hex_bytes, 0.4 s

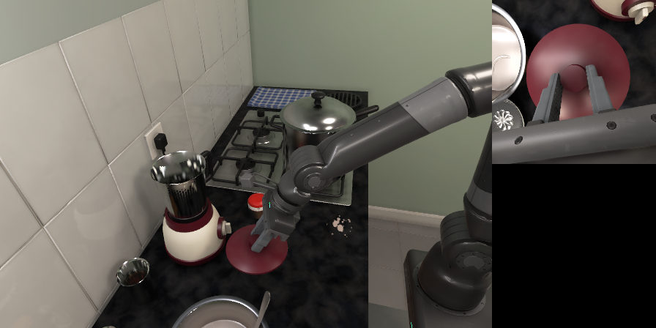R -17 572 488, -50 87 -1, -1 0 100, 33. Camera 729, -4 59 81, 100 7 0

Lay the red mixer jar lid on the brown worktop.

61B7FEB4782A7FD7B5FCC
